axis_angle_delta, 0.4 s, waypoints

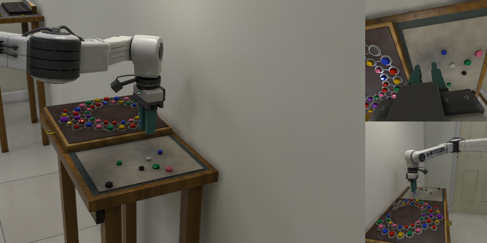R 817 -213 62, 0 0 -100, -20 -98 0, 26. Base. Camera 107 -1163 600, 61 69 -40, 76 -65 4

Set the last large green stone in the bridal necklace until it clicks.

position: -4.4 -8.9 -1.4; rotation: 0.03 -0.02 -1.00 4.1
base: 0.0 0.0 0.0
